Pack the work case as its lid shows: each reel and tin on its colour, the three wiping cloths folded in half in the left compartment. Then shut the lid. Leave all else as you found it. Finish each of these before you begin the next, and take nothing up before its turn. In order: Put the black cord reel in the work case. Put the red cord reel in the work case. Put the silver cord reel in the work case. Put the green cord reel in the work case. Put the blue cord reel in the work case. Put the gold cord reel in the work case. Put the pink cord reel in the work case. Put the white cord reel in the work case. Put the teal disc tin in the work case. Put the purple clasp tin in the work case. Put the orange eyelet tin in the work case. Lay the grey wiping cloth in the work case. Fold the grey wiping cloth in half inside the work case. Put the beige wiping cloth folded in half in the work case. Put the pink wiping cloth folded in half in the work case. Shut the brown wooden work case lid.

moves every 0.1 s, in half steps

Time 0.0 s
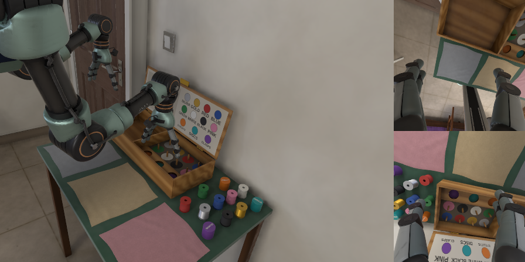C530 R486627445500600500416500555126t500425646i512574647m488574647e443582379 L414603518500600500584500445126t500575645i512426647m488426647e371569456

R499498497 L499498497
B504501501
B514504503
B526508505
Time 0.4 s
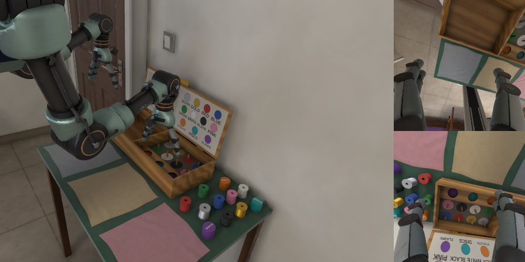C530 R486627448500600500416500554126t500425646i512574647m488574647e444582382 L414602520500600501584500446126t500575645i512426647m488426647e371569458

B538512506
B547515508
R500502511 B551516509
B551516510
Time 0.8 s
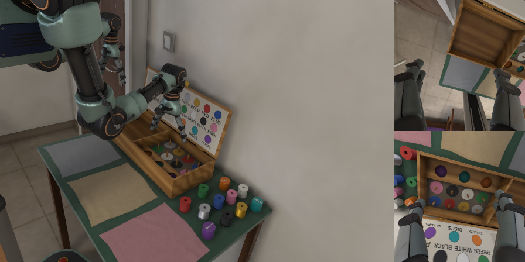C530 R491628474500600500415500552126t500425646i512574647m488574647e449582403 L416603544500600500585500448126t500575645i512426647m488426647e375569477

B546515509
B539513508
B529509505
B516504503
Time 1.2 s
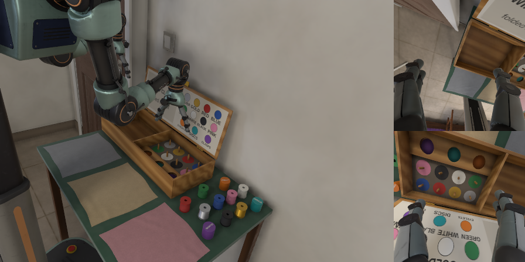C530 R492628492500600499414500550126t500425646i512574647m488574647e452582421 L417603561500600500586500450126t500575645i512426647m488426647e377570494

hold
hold
hold
hold
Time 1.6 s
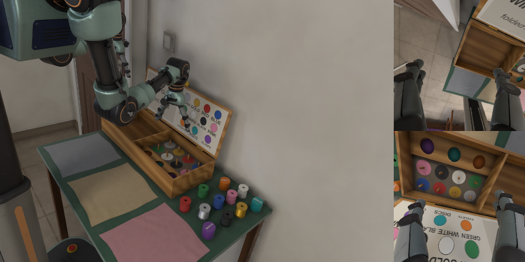C530 R492627490500600500413500550126t500425646i512574647m488574647e453582423 L417602559500600500586500450126t500575645i512426647m488426647e377570495

hold
hold
hold
hold
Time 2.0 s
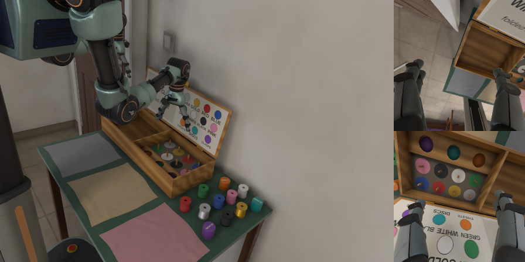C530 R493628492500600500413500550126t500425646i512574647m488574647e453582423 L417603561500600500586500450126t500575645i512426647m488426647e377569496

hold
hold
R498502499 L499502497
R500514500e503514503 L500516500e500514504
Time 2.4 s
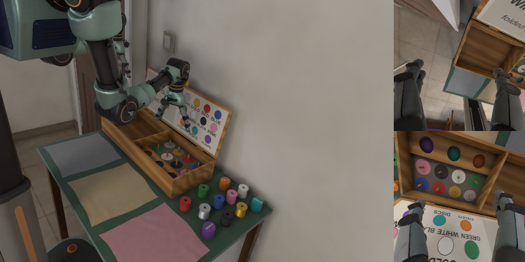C530 R493628491500600500413500550126t500425646i512574647m488574647e453582423 L417603560500600500586500450126t500575645i512426647m488426647e377570496

R500530500e503532503 L499532502e500532504
R500544500e501544503 L498542499e501542503
R498544499e501542503 L499542497e499542502
R499536497e501540503 L499538497e501540503
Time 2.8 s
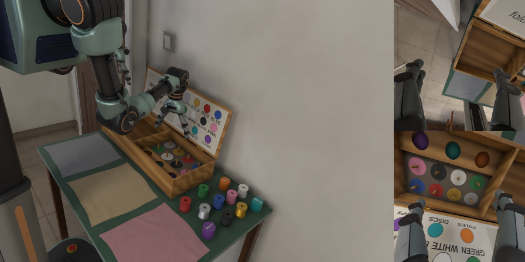C530 R493638492500600500413500550126t500425646i512574647m488574647e453590423 L417613560500600500586500450126t500575645i512426647m488426647e377578496

R499526497e503534503 L499526497e502532505
R499508497
hold
hold
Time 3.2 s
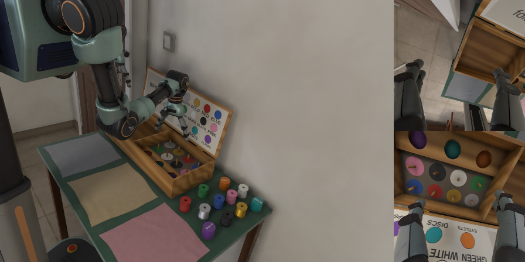C530 R493640491500600500413500550126t500425646i512574647m488574647e453594423 L417615560500600500586500450126t500575645i512426647m488426647e377582496

hold
hold
R506498489500502500500t500506500i500494500m500494500
R514498475500504500500t500512500i500488500m500488500
R524498460500506500500t500511500i500489500m500489500
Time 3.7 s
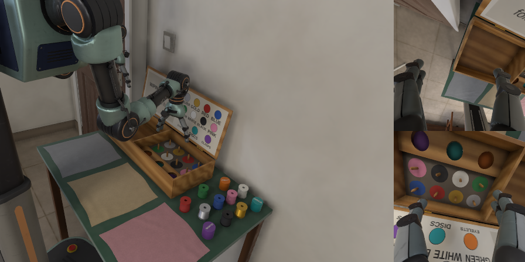C530 R494640489500600500414500551119t500431646i512567647m488567647e455595421 L417615561500600500586500450126t500575645i512426647m488426647e377582496

R533496446500506500500t500509499i500490499m500490499
R541496432500508500500t500507500i500489500m500489500
R549496420500512500500t500506500i500489500m500489500
R551496415500514500500t500506500i500488500m500488500
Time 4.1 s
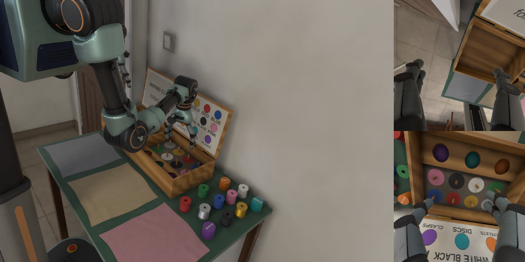C530 R503639475500600500418500557095t500442646i512554647m488554647e465596407 L417615560500600500586500450126t500575645i512426647m488426647e377582496

R554496413500512500500t500507500i500489500m500489500
R555496412500512500500t500507500i500489500m500489500
R555494412500514500500t500508500i500495500m500495500
R555494410500514500500t500508500i500495500m500495500
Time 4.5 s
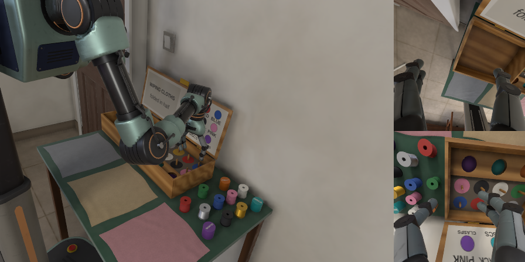C530 R516639456500600499424501565075t500450646i512542647m488542647e482588385 L417615560500600500586500450126t500575645i512426647m488426647e377582496

R554496413502512501500t500509500i500496500m500496500
R554498413502514501500t500504500i500499500m500499500
R555498410500514500500t500504499i500494499m500494499
R554500413500510500500t500502500i500499500m500499500
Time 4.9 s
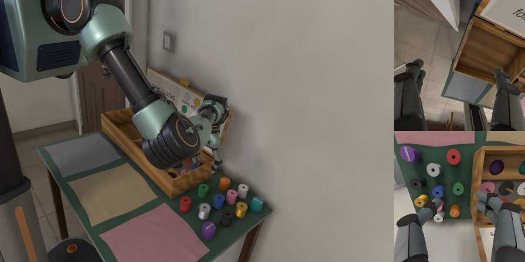C530 R528639437500600500431500572065t500457646i512539647m488539647e499568364 L417615560500600500586500450126t500575645i512426647m488426647e377582496

R556504414500506500500t500506499i500495499m500495499
R554508418t500516498i500490499m500490499
R552510423t500502500i500501500m500501500
R545510436
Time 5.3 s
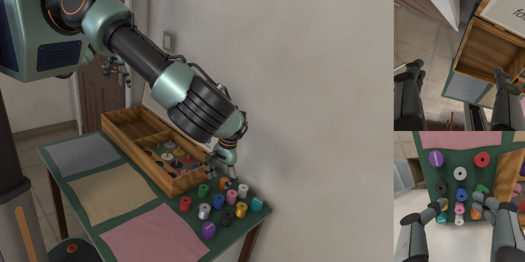C530 R540641420500600500433500574047t500468644i512532646m488532646e510543357 L417615560500600500586500450126t500575645i512426647m488426647e377582496

R536508449t500493501
R525506462
R514502473
hold
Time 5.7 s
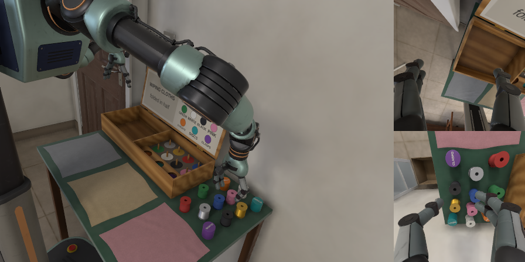C530 R547643412500600500433500574059t500461645i512537646m488537646e513536358 L417615560500600500586500450126t500575645i512426647m488426647e377582496

hold
R496498499
hold
hold
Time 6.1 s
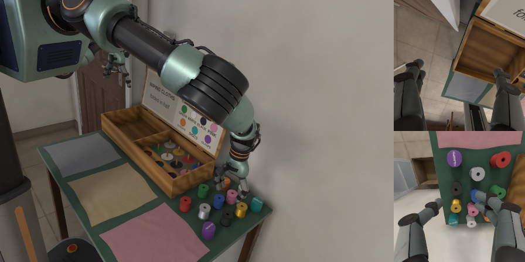C530 R547643411500600500433500574059t500461645i512538646m488538646e513536358 L417615560500600500586500450126t500575645i512426647m488426647e377582496

hold
hold
R494494498
R493494497
hold
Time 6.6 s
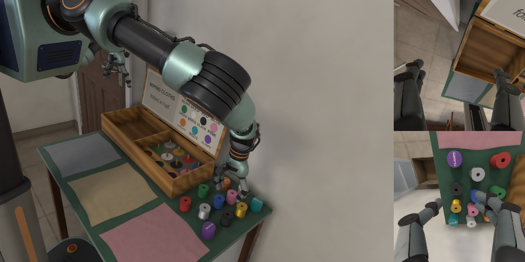C530 R547643411500600500433500574059t500461645i512538646m488538646e514534358 L417615560500600500586500450126t500575645i512426647m488426647e377582496

R496496499500502500500
hold
hold
R501506496t500502500i500499500m500499500
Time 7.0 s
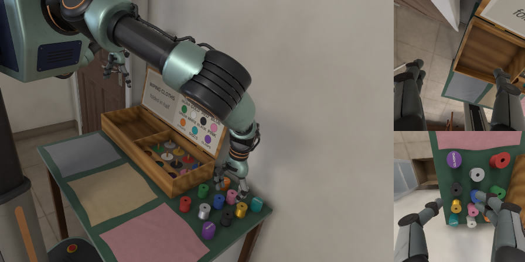C530 R547643411500600500434500575059t500461645i512538646m488538646e514534358 L417615560500600500586500450126t500575645i512426647m488426647e377582496

R505520498t500505500i500496500m500496500
R508538496t500502500i500499500m500499500
R508552495t500499500
R508562495t500498500
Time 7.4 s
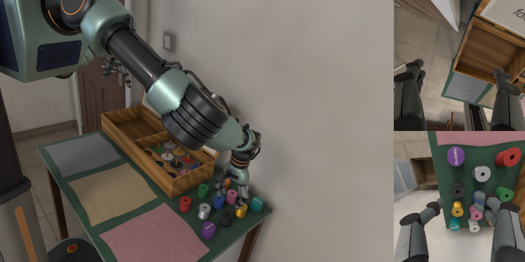C530 R549649411499600500434500575055t500464646i512536646m488536646e505552357 L417615560500600500586500450126t500575645i512426647m488426647e377582496

R507566498
R502562501
R498552499
R499540497
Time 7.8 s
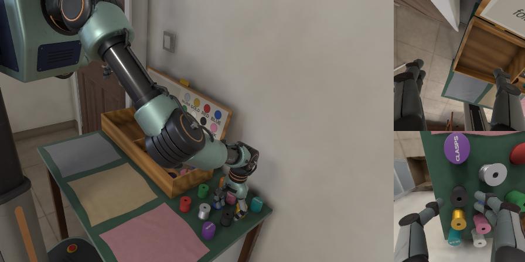C530 R550665410499600500434499575057t500462645i512536646m488536646e498568364 L417615560500600500586500450126t500575645i512426647m488426647e377582496

R499526497
R498512499
hold
hold
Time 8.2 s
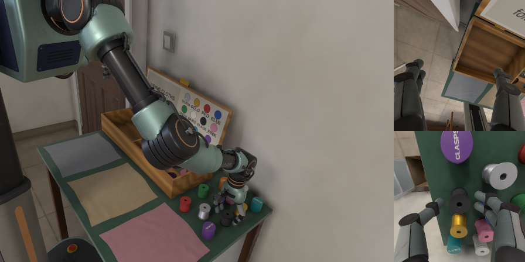C530 R550669410500600500434500575057t500462645i512536646m488536646e496571366 L417615560500600500586500450126t500575645i512426647m488426647e377582496

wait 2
Rt500504500i500496500m500496500
Rt500505500i500495500m500495500
Rt500505500
Rt500505500i500495500m500495500
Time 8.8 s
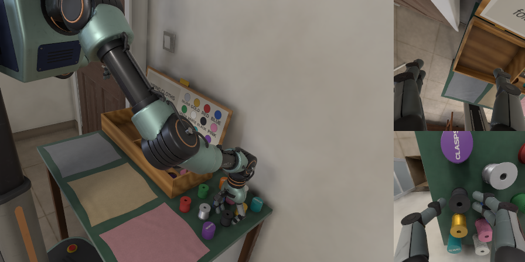C530 R550669410500600500434500575048t500467646i512532646m488532646e496571366 L417615560500600500586500450126t500575645i512426647m488426647e377582496

Rt500505500i500495500m500495500
Rt500505500i500495500m500495500
Rt500505500i500495500m500495500
Rt500505500i500495500m500495500
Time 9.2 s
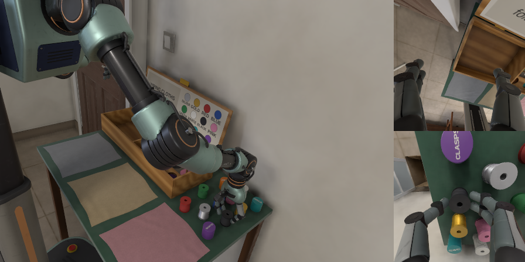C530 R550669410500600500434500575037t500473646i512526646m488526646e496571366 L417615560500600500586500450126t500575645i512426647m488426647e377582496

Rt500505500i500495500m500495500
Rt500500499i500495500m500501500
Rt500502500i500499500m500499500
Rt500506498i500497499m500496499
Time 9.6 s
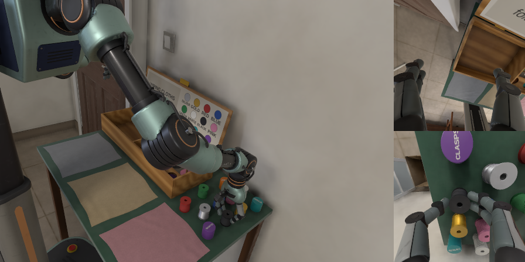C530 R550669410500600500434500575034t500473646i512524647m488526647e496571366 L417615560500600500586500450126t500575645i512426647m488426647e377582496

Rt500511497i500495498m500492498
Rt500509497m500494498
Rt500508498m500493498
hold
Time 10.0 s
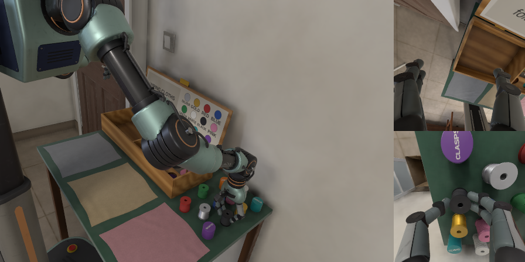C530 R550669410500600500434500575032t500475645i512523646m488526646e496571366 L417615560500600500586500450126t500575645i512426647m488426647e377582496

hold
R496484499i500496499
R496470499
R499452497
